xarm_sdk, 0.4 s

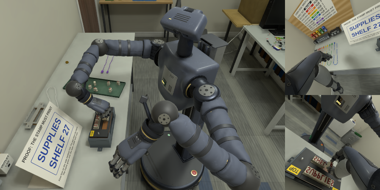R 471 -34 952, 0 0 -100, -90 43 0, 7, tips 15 32 124, 16 62 125, 7 45 62, -10 42 56, -22 41 51. L 461 338 1114, 0 0 -100, -100 0 0, 96, tips 15 12 123, 21 -106 124, 4 -106 125, -12 -107 122, -28 -104 102. Base. Camera 550 642 1690, -30 -68 -67, -91 41 0
right.set_servo_cartesian([470.9, -33.8, 952.4, -180.0, 0.3, -115.2])
right.set_gripper_position(59)
right.move_thumb(15.5, 31.8, 124.0)
right.move_index(16.3, 61.6, 125.3)
right.move_middle(6.7, 45.4, 62.3)
right.move_ring(-10.0, 42.3, 56.1)
right.move_little(-21.7, 41.4, 51.0)
left.set_servo_cartesian([461.0, 338.3, 1114.1, 180.0, -0.1, -90.0])
left.set_gripper_position(850)
left.move_thumb(15.1, 12.0, 123.1)
left.move_index(21.1, -105.7, 124.2)
left.move_middle(4.0, -106.2, 125.3)
left.move_ring(-12.5, -106.9, 121.5)
left.move_little(-28.1, -104.4, 102.2)
base.move(0.0, 0.0, 0.0)

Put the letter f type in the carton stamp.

right.set_servo_cartesian([470.2, -32.9, 945.8, -180.4, 1.3, -116.7])
right.set_gripper_position(0)
right.move_thumb(16.3, 45.2, 120.1)
right.move_index(18.0, 48.4, 121.0)
right.move_middle(6.7, 44.5, 62.8)
right.move_ring(-10.5, 41.8, 56.6)
right.move_little(-21.0, 40.6, 51.6)
left.set_servo_cartesian([460.8, 338.0, 1114.2, 180.0, 0.0, -90.0])
